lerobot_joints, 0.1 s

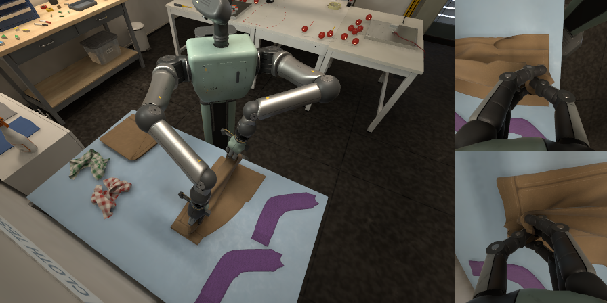R joints 99 17 -124 67 -73 13 -1, 635 -222 886, -2 -19 -98, -77 63 -11, 0, tips 0 -7 142, 23 -1 146, 0 10 149, -23 -8 141. L joints 102 21 -102 117 -66 15 141, 384 -6 970, -17 -20 -96, -68 73 -3, 0, tips 0 5 141, 23 14 139, 0 -11 149, -23 -4 147. Torso joints 748. Base. Camera 995 -151 1824, -59 12 -80, 19 98 0
{"right_j1.pos": 98.9, "right_j2.pos": 16.8, "right_j3.pos": -124.0, "right_j4.pos": 67.2, "right_j5.pos": -72.7, "right_j6.pos": 13.4, "right_j7.pos": -0.7, "right_grip.pos": 0, "right_thumb_x.pos": 0.0, "right_thumb_y.pos": -7.1, "right_thumb_z.pos": 142.4, "right_index_x.pos": 23.0, "right_index_y.pos": -1.1, "right_index_z.pos": 145.6, "right_middle_x.pos": 0.0, "right_middle_y.pos": 10.0, "right_middle_z.pos": 148.9, "right_ring_x.pos": -23.0, "right_ring_y.pos": -7.7, "right_ring_z.pos": 140.9, "left_j1.pos": 102.0, "left_j2.pos": 21.1, "left_j3.pos": -101.7, "left_j4.pos": 117.3, "left_j5.pos": -65.8, "left_j6.pos": 14.8, "left_j7.pos": 140.6, "left_grip.pos": 0, "left_thumb_x.pos": 0.0, "left_thumb_y.pos": 4.6, "left_thumb_z.pos": 141.3, "left_index_x.pos": 23.0, "left_index_y.pos": 14.1, "left_index_z.pos": 139.4, "left_middle_x.pos": 0.0, "left_middle_y.pos": -11.3, "left_middle_z.pos": 149.3, "left_ring_x.pos": -23.0, "left_ring_y.pos": -3.9, "left_ring_z.pos": 147.2, "t1.pos": 747.7, "forward.pos": 0.0, "left.pos": 0.0, "turn_left.pos": 0.0}

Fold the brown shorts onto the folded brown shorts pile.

{"right_j1.pos": 98.7, "right_j2.pos": 16.5, "right_j3.pos": -124.1, "right_j4.pos": 66.5, "right_j5.pos": -72.6, "right_j6.pos": 13.4, "right_j7.pos": -1.1, "right_grip.pos": 0, "right_thumb_x.pos": 0.0, "right_thumb_y.pos": 15.3, "right_thumb_z.pos": 128.4, "right_index_x.pos": 23.0, "right_index_y.pos": -14.8, "right_index_z.pos": 138.6, "right_middle_x.pos": 0.0, "right_middle_y.pos": -13.1, "right_middle_z.pos": 137.9, "right_ring_x.pos": -23.0, "right_ring_y.pos": -9.8, "right_ring_z.pos": 139.7, "left_j1.pos": 102.0, "left_j2.pos": 21.2, "left_j3.pos": -101.8, "left_j4.pos": 117.2, "left_j5.pos": -66.0, "left_j6.pos": 14.9, "left_j7.pos": 140.5, "left_grip.pos": 0, "left_thumb_x.pos": 0.0, "left_thumb_y.pos": -14.2, "left_thumb_z.pos": 129.2, "left_index_x.pos": 23.0, "left_index_y.pos": 14.3, "left_index_z.pos": 139.0, "left_middle_x.pos": 0.0, "left_middle_y.pos": 12.4, "left_middle_z.pos": 138.0, "left_ring_x.pos": -23.0, "left_ring_y.pos": 11.3, "left_ring_z.pos": 139.3, "t1.pos": 747.8, "forward.pos": -0.7, "left.pos": -0.9, "turn_left.pos": 0.0}
